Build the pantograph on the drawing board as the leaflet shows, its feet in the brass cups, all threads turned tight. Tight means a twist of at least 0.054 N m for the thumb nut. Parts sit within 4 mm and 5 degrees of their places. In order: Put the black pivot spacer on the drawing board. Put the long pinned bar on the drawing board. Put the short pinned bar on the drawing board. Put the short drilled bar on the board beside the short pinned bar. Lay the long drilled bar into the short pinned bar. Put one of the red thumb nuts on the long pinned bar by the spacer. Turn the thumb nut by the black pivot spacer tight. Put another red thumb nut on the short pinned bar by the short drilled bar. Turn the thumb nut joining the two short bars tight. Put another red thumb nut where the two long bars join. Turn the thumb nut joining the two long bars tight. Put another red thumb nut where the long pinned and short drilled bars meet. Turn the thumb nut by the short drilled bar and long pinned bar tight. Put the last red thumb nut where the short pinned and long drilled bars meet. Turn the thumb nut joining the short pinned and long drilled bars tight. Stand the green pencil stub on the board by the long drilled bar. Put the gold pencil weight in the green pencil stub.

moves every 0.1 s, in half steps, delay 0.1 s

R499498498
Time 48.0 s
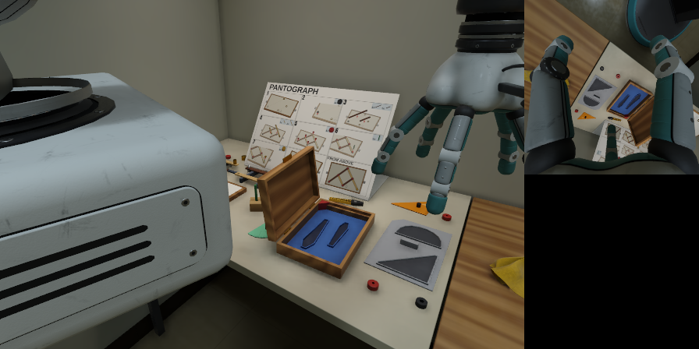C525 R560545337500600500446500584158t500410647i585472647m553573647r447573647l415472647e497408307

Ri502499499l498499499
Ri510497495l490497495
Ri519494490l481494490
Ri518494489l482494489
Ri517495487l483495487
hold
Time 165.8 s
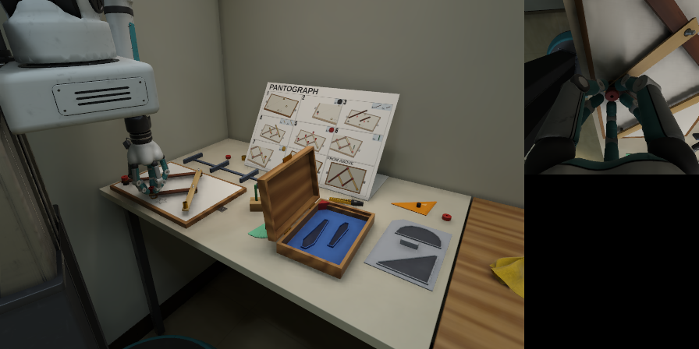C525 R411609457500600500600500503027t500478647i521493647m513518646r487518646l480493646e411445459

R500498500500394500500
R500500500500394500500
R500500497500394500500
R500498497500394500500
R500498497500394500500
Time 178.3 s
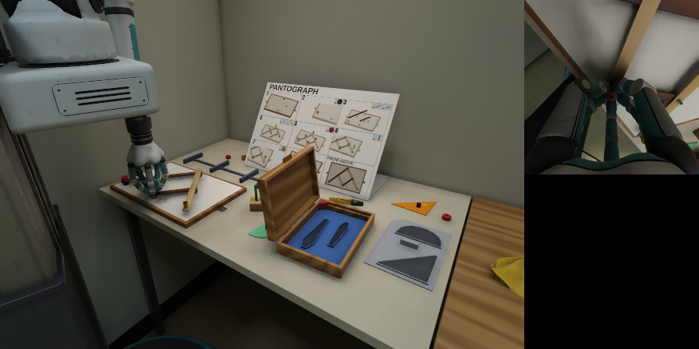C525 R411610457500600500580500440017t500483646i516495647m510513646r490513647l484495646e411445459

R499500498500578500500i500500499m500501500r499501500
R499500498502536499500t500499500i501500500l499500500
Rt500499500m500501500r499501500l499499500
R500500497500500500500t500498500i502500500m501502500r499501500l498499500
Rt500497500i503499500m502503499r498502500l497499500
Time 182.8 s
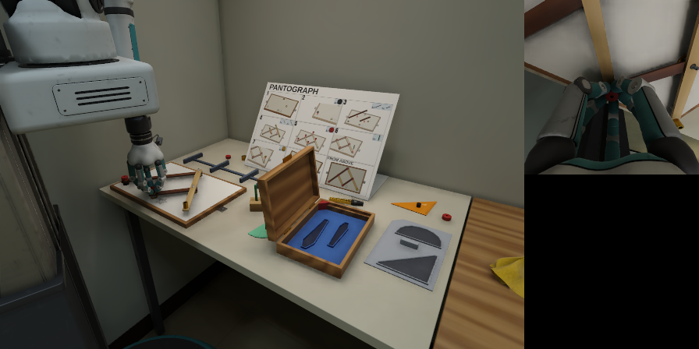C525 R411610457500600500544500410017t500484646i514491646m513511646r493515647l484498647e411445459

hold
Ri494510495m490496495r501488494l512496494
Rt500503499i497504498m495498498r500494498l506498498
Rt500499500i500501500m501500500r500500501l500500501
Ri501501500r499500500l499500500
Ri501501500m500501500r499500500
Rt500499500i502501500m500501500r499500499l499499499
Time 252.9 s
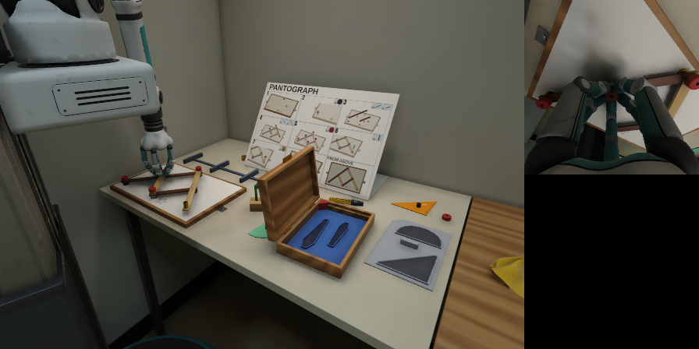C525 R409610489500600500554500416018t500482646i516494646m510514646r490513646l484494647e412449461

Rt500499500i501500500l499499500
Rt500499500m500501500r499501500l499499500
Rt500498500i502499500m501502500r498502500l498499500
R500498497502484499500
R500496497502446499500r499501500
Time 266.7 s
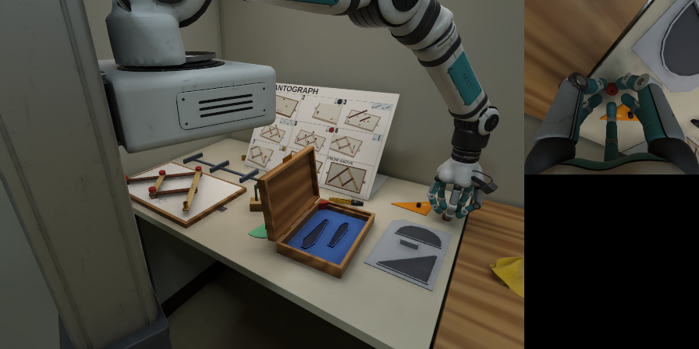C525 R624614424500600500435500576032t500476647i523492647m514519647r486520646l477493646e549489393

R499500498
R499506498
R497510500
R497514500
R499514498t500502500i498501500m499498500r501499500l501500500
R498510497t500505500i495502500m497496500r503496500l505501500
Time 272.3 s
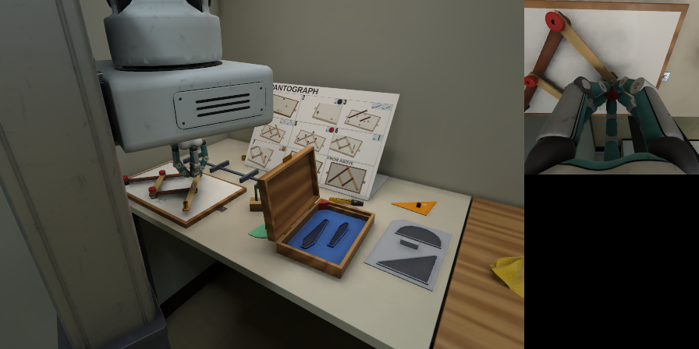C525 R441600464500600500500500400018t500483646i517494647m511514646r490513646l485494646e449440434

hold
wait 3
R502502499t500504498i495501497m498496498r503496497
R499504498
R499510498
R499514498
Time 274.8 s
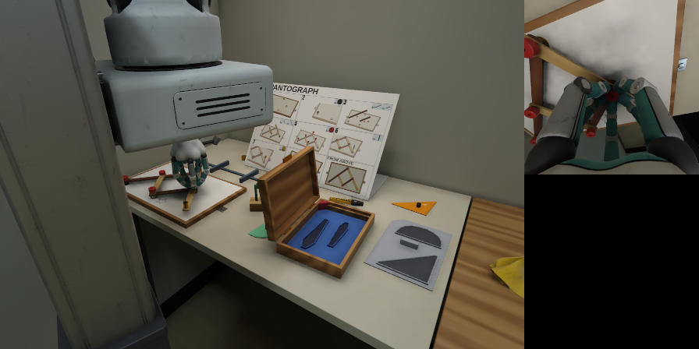C525 R441609464500600500460500408017t500483646i517495646m511513646r491513646l485495646e448448438

R500500497500608500500
R500500497500606500500
R500500497500606500500
R500500497500608500500
R500500497500606500500
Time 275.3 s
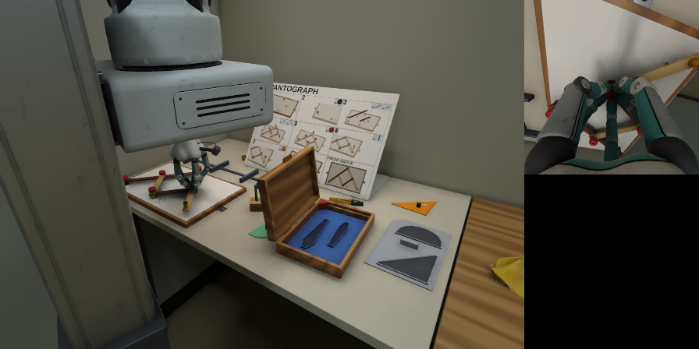C525 R441609464500600500401500483017t500483646i517494646m511513646r491513646l485495646e448448438

R500500497500606500500
R500500497500606500500
R499500498500606500500
R499500498500606500500
R499500498501606502500
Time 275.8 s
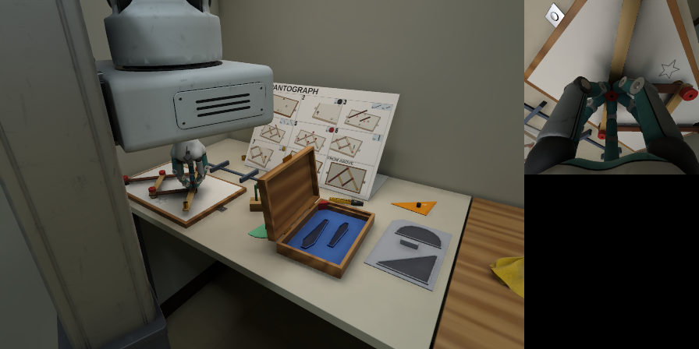C525 R441609464501600500431500573017t500483646i517494646m511513646r491513646l485495646e448448438

R499500498501606502500
R499500498500606500500
R499500498500606500500
R499500498501606502500
R499500498501606502500
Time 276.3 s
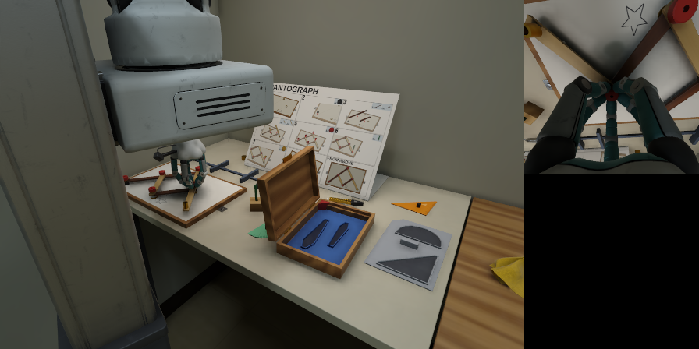C525 R441609464500600500523500597017t500483646i516495646m510513646r490513646l485495646e448448438

R499500498500606500500
R499500498500606500500
R499500498501606502500
R499500498501606502500
R499500498500608500500
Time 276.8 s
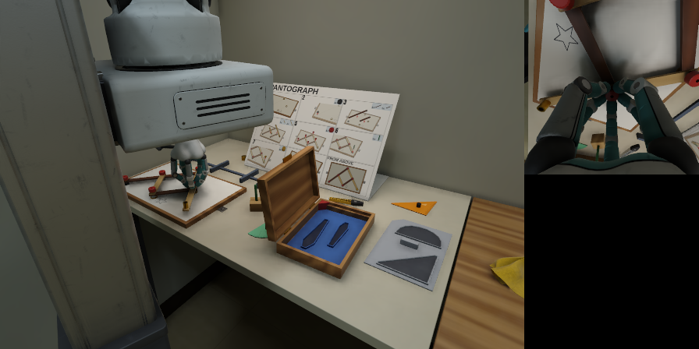C525 R441609464500600500594500535017t500483646i517495646m511514646r491513646l485495646e448448438

R499500498500606500500t501506497i493502497m495495497l507501496
R499500498500606500500
R500500500500606500500t501506497i494502497m496495497r504493496
R500500500500606500500t500503499i497501499m498498499r502497499l503500499
R500500500500606500500t500499500i500500499m501500500r500501500l500500501
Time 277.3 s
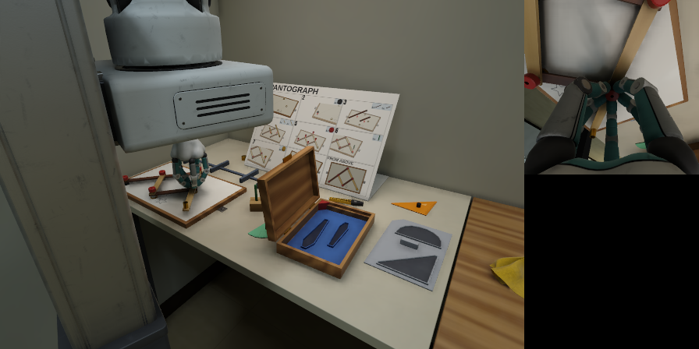C525 R441609464500600500581500441017t500483646i517495646m510514646r491513646l485494646e448448438

R502500499502580499500i501500500l499500500
R500502497502536499500m500501500r499501500
Rt500499500i501500500m500501500l499500500
R502500499500500500500t500498500i502499500m501502500r499501500l498499500
Rt500497500i502499500m501502500r499502500l497499500
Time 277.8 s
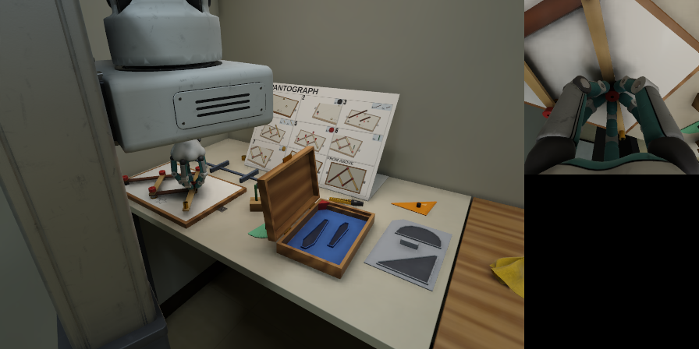C525 R441610464500600500546500411021t500481646i519494646m512515647r490515646l483494646e447448438

R500498500501480502500t500498500l498499500
R499496498501440502500r498502500l498499500
R500496497500408500500l498500500
R500496497500394500500t500499500m500501500
R500496500500394500500
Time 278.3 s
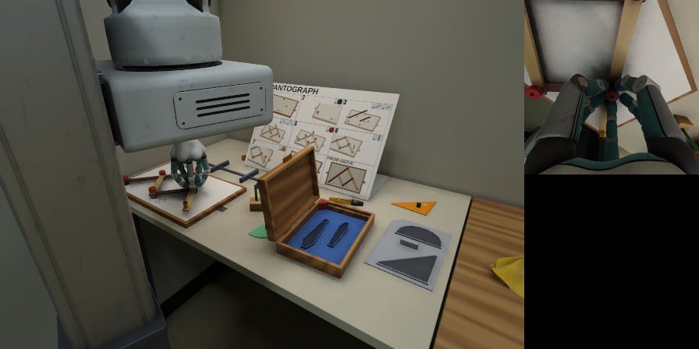C525 R441609464500600500583500444026t500479646i520493646m513517647r488517646l480493646e448448438

R502496499500394500500
R502498499500394500500
R500498497500394500500
R500498497500394500500
R500498497500394500500
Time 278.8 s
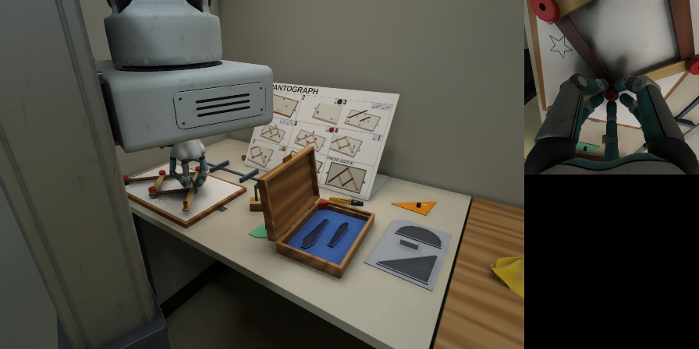C525 R441609464500600500593500538027t500478646i520493646m513518647r487517646l479494646e448448438

R500498500500394500500
R500498500500394500500
R500498497500394500500
R500500497500394500500
R502500499500394500500
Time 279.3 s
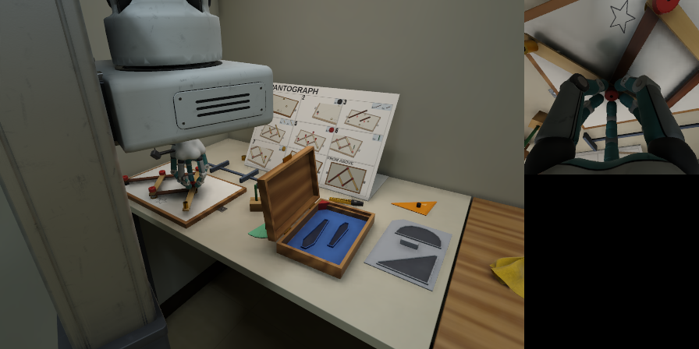C525 R441609464500600500519500598027t500478646i520493646m513518647r487517646l479494646e448448438

R502498499500394500500
R500498497500394500500
R500498497500394500500
R499498498500394500500
R500498500500394500500
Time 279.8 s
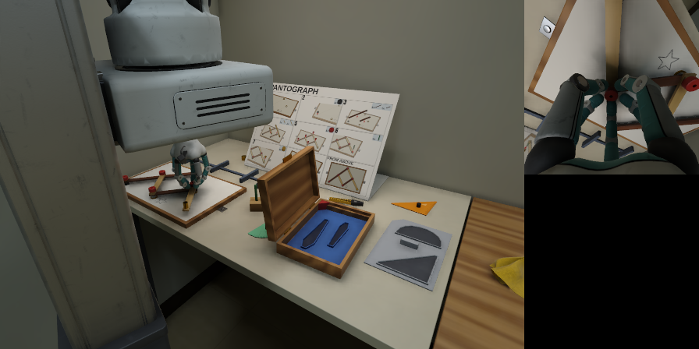C525 R441609464500600500429500570027t500478646i520493646m513518647r487517646l479494646e448448438

R502498499500394500500
R500498497500396500500
R500498497500396500500
R500500497500394500500
R502500499500394500500
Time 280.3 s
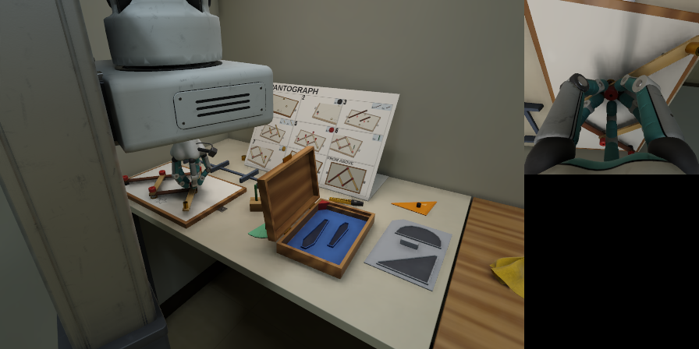C525 R441609464500600500402500480027t500478646i520493646m513518647r487517646l479494646e448448438

R500498497500394500500
R500498497500394500500
R499498498500394500500t500501500i498501500m499498500r501499500l501500500
R500498500501394502500t500504500i496501500m497496500r503496500l504501500
R502498499501400502500i495501500m497496500
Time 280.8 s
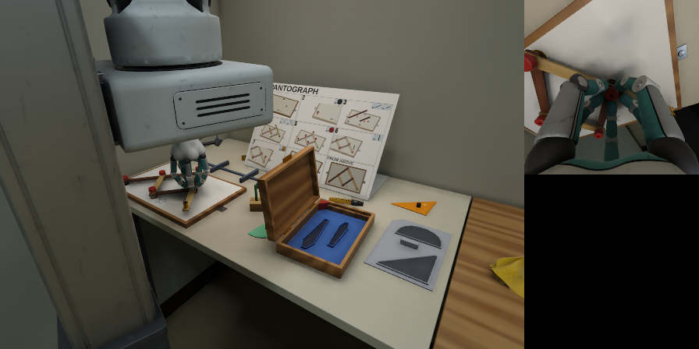C525 R441609464500600500463500407026t500479646i520494647m512517647r488517646l480494646e448448438

R500498497500438500500t500504501i495502500m497495500r503496500l504501501
R500498497500478500500t500500501i499500500r502497500l504501500
Rt500501499i497501498m499498498r501498499l501501499
Rt500505497i492502496m496494496r504495497l505502497
R500500497500508500500i492502496r504495496l506502496
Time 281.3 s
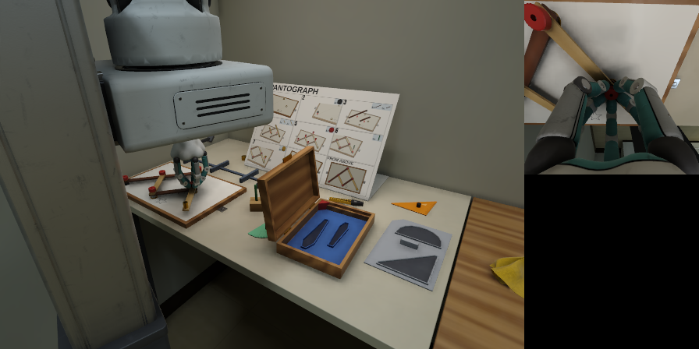C525 R441609464500600500500500400019t500481647i517495647m510514647r490513647l483494647e448448438

R499500498500544500500
R499500498500582500500r503496497
R502500499500602500500
R502500499500606500500t500506497i491503495m495494496r503494497l507502497
R500500497500606500500i490503495m494493495r504493496l508502496
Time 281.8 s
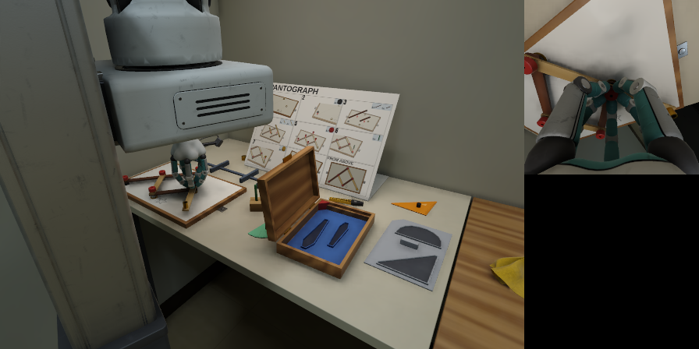C525 R441609464500600500443500418017t500482646i516495647m510513647r491513646l484495646e448448438

R500500497500606500500
R500500497500606500500
R500500497500606500500m495493496
R500500497500606500500
R502500499500606500500
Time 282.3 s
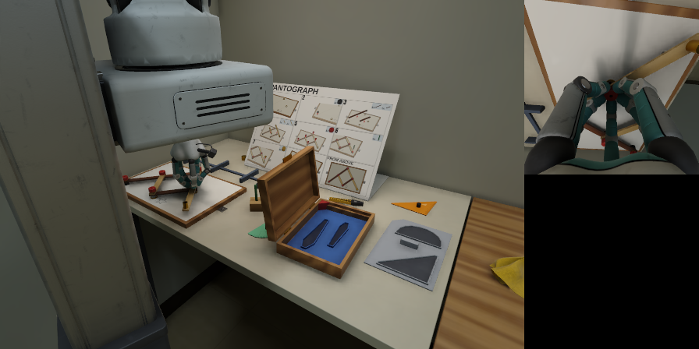C525 R441609464500600500400500503017t500482646i516495646m509513646r490513646l484495646e448448438

R502500499500606500500
R500500497500606500500
R500500497500606500500
R500500497498606501500
R500500497498606501500
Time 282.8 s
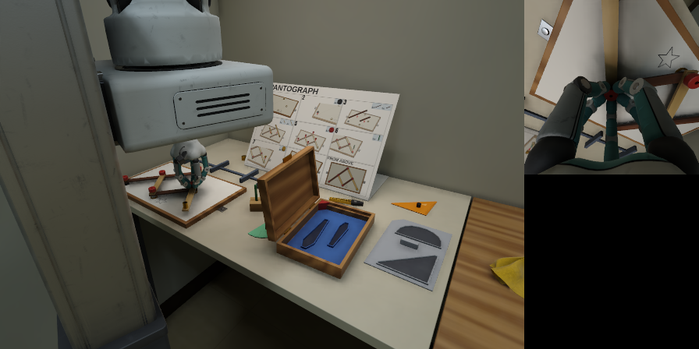C525 R441609464500600500447500585017t500482646i516495646m509513646r490513646l484495646e448448438

R500500497500606500500
R500500497500606500500
R500500497500606500500m496493496r505494496l508501496
R499500498500606500500
R499500498500606500500
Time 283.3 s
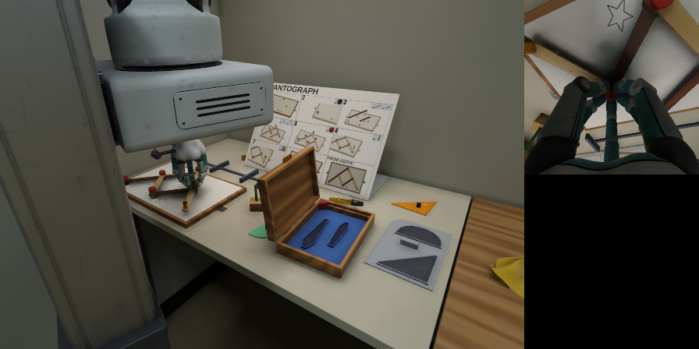C525 R441609464500600500541500591017t500482646i516495646m509513646r491513646l484495646e448448438

R499500498500606500500
R498500497500606500500
R498500497500606500500
R499500498500606500500
R499500498500606500500
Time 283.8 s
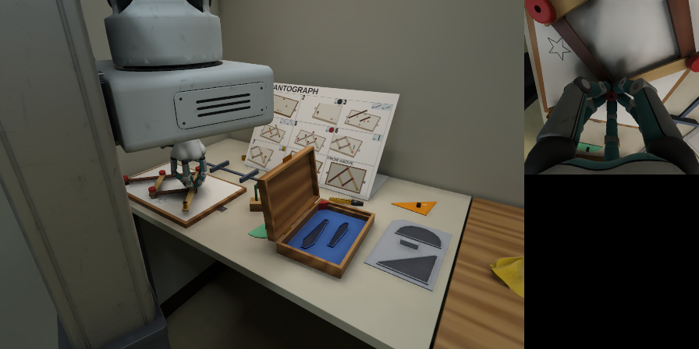C525 R441609464500600500599500516017t500483646i516495646m509513646r491514646l484495646e448448438

R499500498500606500500
R499500498502606499500i492502496l508500496
R499500498502606499500t500502499i496501498m498497498r502497498l503500498
R499500498501606502500t500499500i499500500m500501500r500501500l499500500
R499500498501580502500i500500499r499501500
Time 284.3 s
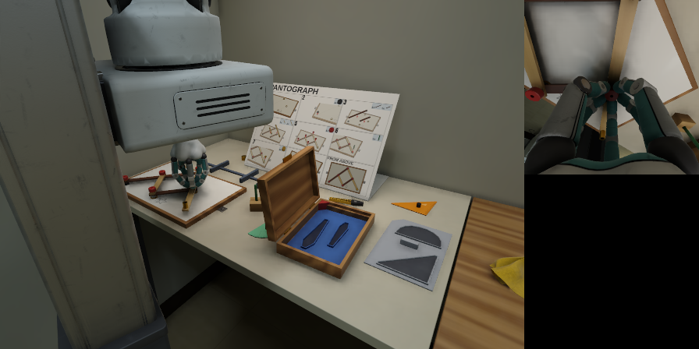C525 R441609464500600500567500426018t500482646i517495647m510514647r491514646l484495646e448448438

R499500498500536500500t500499500i501500500m500501500l499500500
Rt500499500m500501500r499501500l499499500
R499500498500500500500t500498500i502499500m501502500r498502500l498499500
hold
R502498499500472500500i502499500
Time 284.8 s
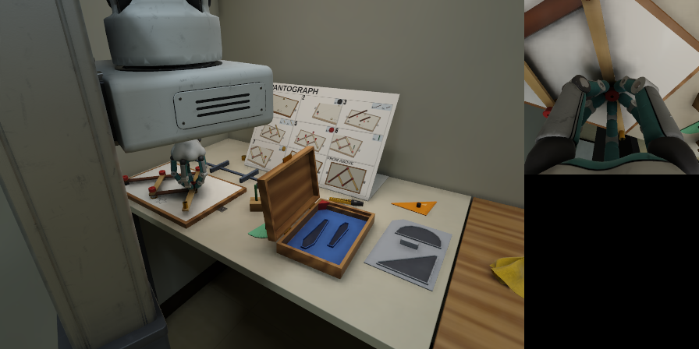C525 R441610464500600500546500411023t500480646i519494647m511516647r489516646l482494646e448448438

R502496499500430500500i501500500
R502496499500402500500t500499500i501500500m501501500r499501500l499499500
R500496497501394502500l499499501
R499496498501394502500i501499500m501501500l499499501
R502498499500394500500m501501500
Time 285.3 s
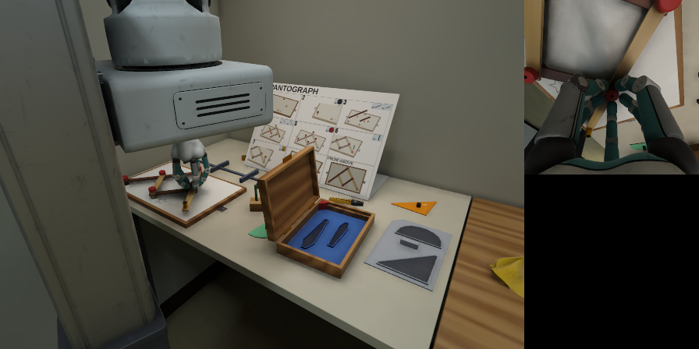C525 R441609464500600500594500465026t500479646i520494647m512517647r488517646l480493646e448448438

R502498499500394500500l499500500
R500498497500394500500
R499498498500396500500
R500500497500394500500
R502500499500394500500
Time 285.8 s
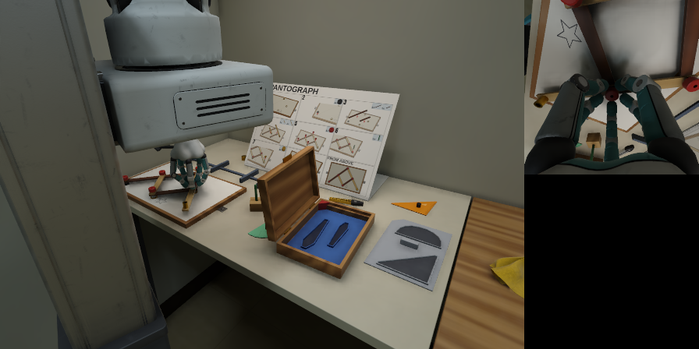C525 R441609464500600500581500558027t500479646i521493647m513518647r488517646l479493647e448448438

R502498499500394500500
R499498498500394500500
R500498497500394500500
R500498497500394500500
R502498499500394500500
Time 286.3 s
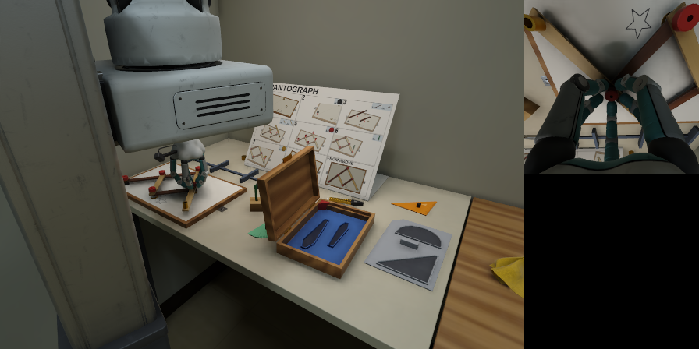C525 R441609464500600500496500600027t500479646i521493647m513518647r488517646l479493647e447448438

R502498499500394500500
R500500497500394500500
R499498498500394500500
R499498498500394500500
R502498499500394500500
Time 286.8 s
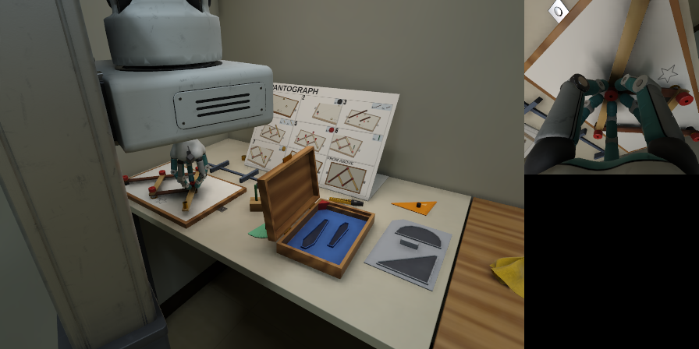C525 R441609464500600500414500551027t500479646i521493647m513518647r488517646l479493647e448448438

R500500497500394500500
R500498497500394500500
R500498497500394500500
R502498499500396500500
R502498499500396500500
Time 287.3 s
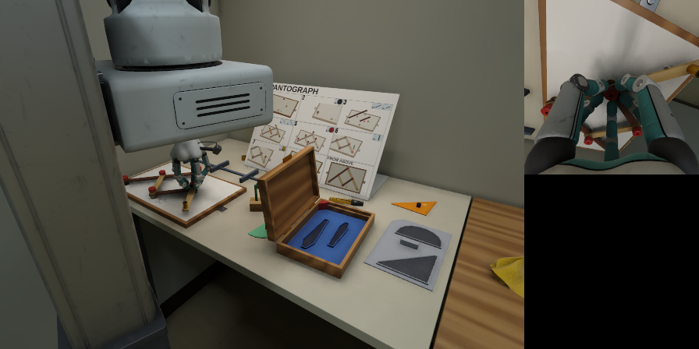C525 R441609464500600500410500457027t500479646i521493647m513518647r488517646l479493647e448448438

R499498498500394500500
R499498498500394500500t500502501i497501500m498497500r501498501l503501500
R500500497500394500500t500504501i495502500m497496500r502497501l505501500
R502500499500406500500t500505500m497495500r502496500
R502498499501446502500t500506500i495502500m497495500r503495500l505502500
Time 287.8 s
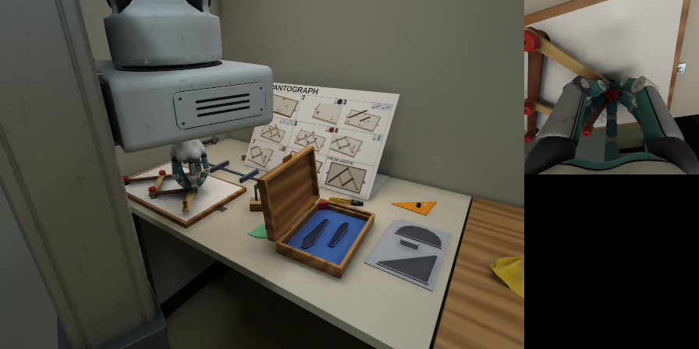C525 R441609464500600500485500401022t500481647i518494647m511515647r489516647l482494647e447448438

Rt500503498i497501498m498497498r502497498l502501498
R500498497500498500500t500505497i493501496m496494495r504495496l506502496
hold
Rm497495497
R500498497500508500500
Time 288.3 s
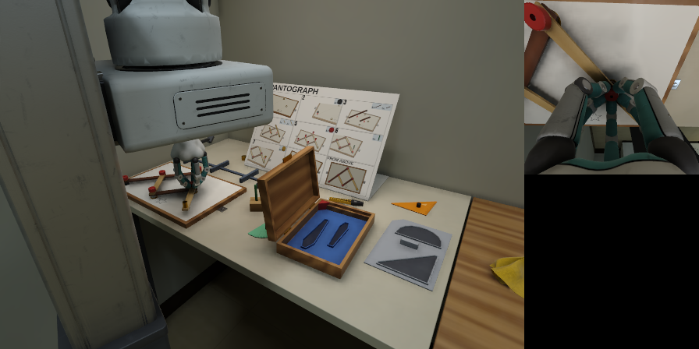C525 R441609464500600500500500400018t500483647i516495646m510514646r490514646l484495646e448448438

R500498497500544500500
R500500497500584500500
R499500498500602500500
R499500498500606500500t500506497i493502496m495494496r504494497l507502497
R500498497500606500500i492503495m494493495r504493496l508502496
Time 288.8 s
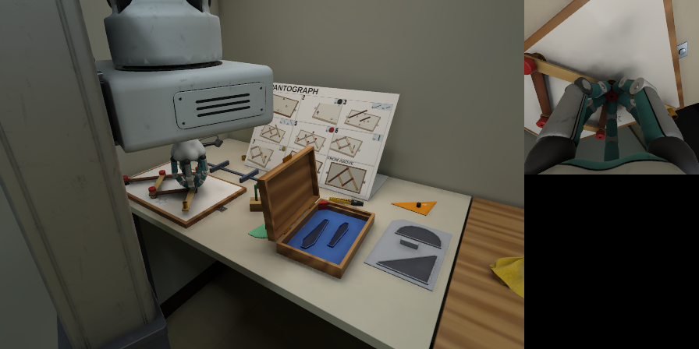C525 R441610464500600500443500418018t500483647i516494646m510514646r491514646l484495646e448448438

R500498497500606500500i492503496
R500498497500606500500m495493496
R499498498500606500500
R499498498500606500500
R500500497500606500500
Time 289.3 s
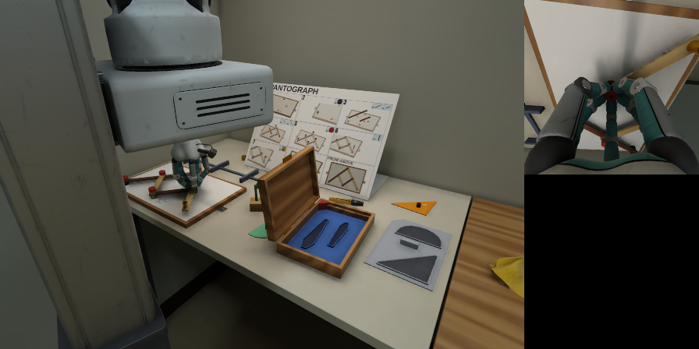C525 R441610464500600500400500503017t500483647i516495646m510513646r490513646l484495646e448448438

R500500497500606500500
R500498497500606500500
R499498498500606500500
R499498498500606500500
R499498498500606500500
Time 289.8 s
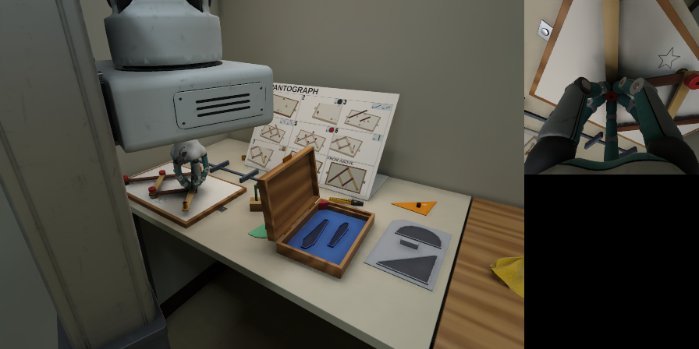C525 R441610464500600500447500585017t500483647i516495646m509513646r490513646l484495646e448448438

R500498497500606500500
R500498497500606500500
R499498498500606500500
R499500498501606502500
R499500498501606502500
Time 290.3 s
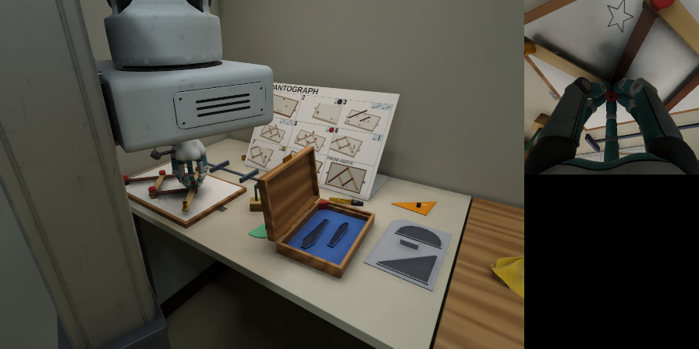C525 R441610464500600500541500591017t500483646i516495646m509513646r490513646l484495646e448448438

R500498497500606500500
R500498497500606500500
R499498498500606500500
R499498498500606500500
R499500498500606500500
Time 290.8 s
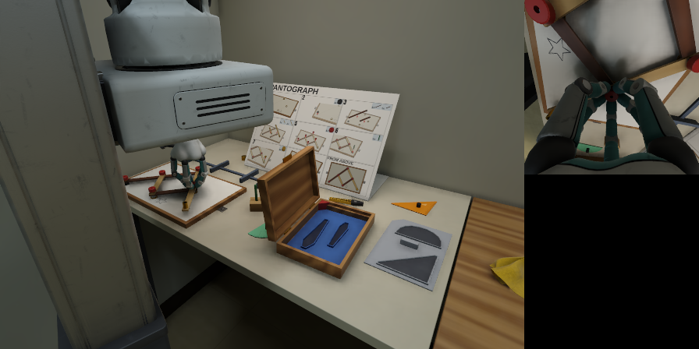C525 R441610464500600500599500516017t500483646i516495646m509514646r490514646l484495646e448448438

R500500497500606500500
R500498497500606500500i493501497m496494497r504494497l507501497
R500498497500606500500t500503499i497501499m498497499r502497499l503500499
R499498498500606500500t500499500i500501500m499500500r499500500l499500500
R499500498500580500500i500500499m500501500
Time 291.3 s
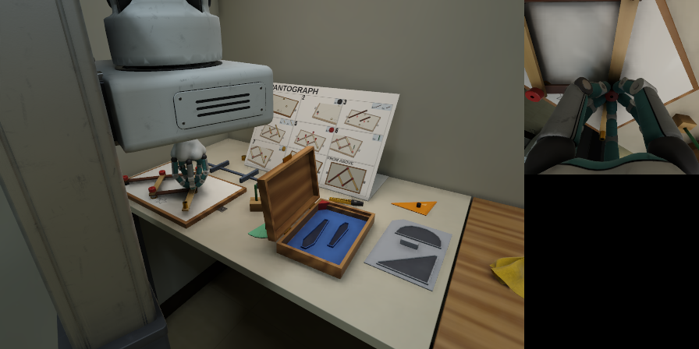C525 R441610464500600500567500426018t500483647i516495647m510514647r490514646l484495646e448448439

R499500498500536500500i501500499r499501499
Rt500499500m500501500l499500500
Rt500498500i502499500m501501499r499502500l498499500
Rt500497500i503499500m502502499r498502500l497499500
R500498497502482499500i502499500m502502499r499501500l499499500
R500496497502444499500m501502500
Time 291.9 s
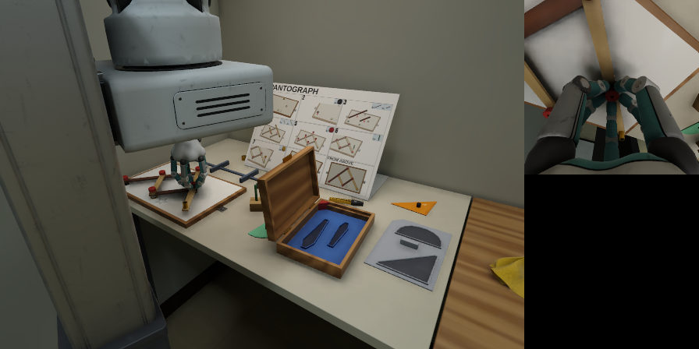C525 R441610464500600500546500411024t500480647i519494646m511516646r488516646l481494646e448449439

R500496497500412500500t500499500r500501501l499500501
R502496499500400500500r499501501
R502498499500400500500l499500500
R502498499500402500500
R500498497500400500500
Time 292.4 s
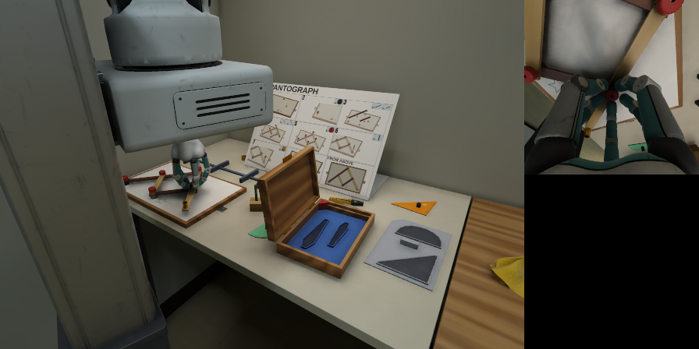C525 R441609464500600500594500466027t500478647i520494646m512518646r487517647l480494647e448448438

R500498497500400500500
R500498497500400500500
R502498499500400500500
R502498499500400500500
R499498498500402500500
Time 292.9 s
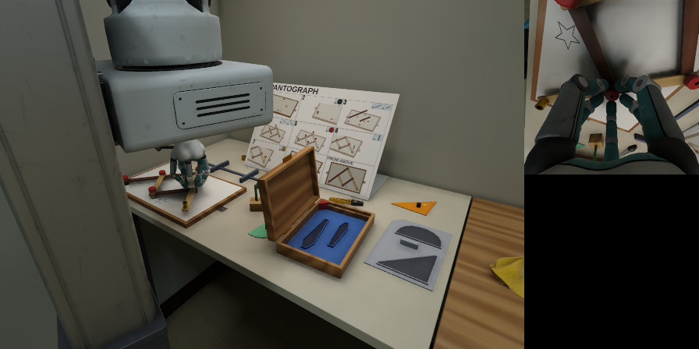C525 R441609464500600500583500555027t500478647i520494646m512518646r487517647l480494646e448448438

R499498498500402500500t500503500i498500500m499498500r502498500l502500500
R500500497500400500500t500505500i496501500m498497500r503496500l504501500
R502500499500418500500t500505500i496501501r503496500
R502498499500458500500t500505500i496501500m498496500r503496500l504501500
Rt500501500i496501500m498496500r501500499l504501500
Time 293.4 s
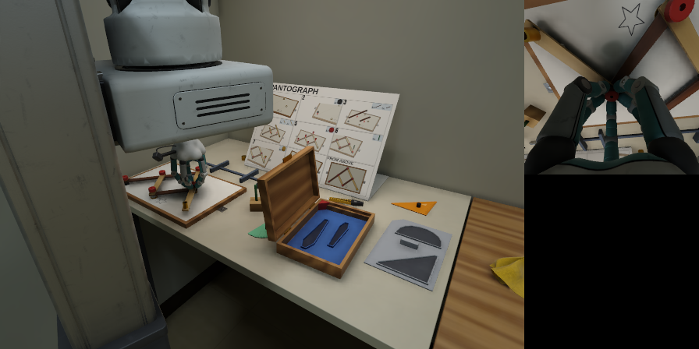C525 R441610464500600500511500599021t500482647i518494646m511516646r489515647l482494646e448448438

Rt500502499i498501499m500499499r502498498l501501499
R500500497500500500500t500505497i494502497m497496497r505494496l505502497
Rt500507496i492503495m496494495r507492495l507503495
Rt500505498i494502497m496495497r505493497l506502497
R499498498500520500500t500505497i493502496m496495497r505493496l506502497
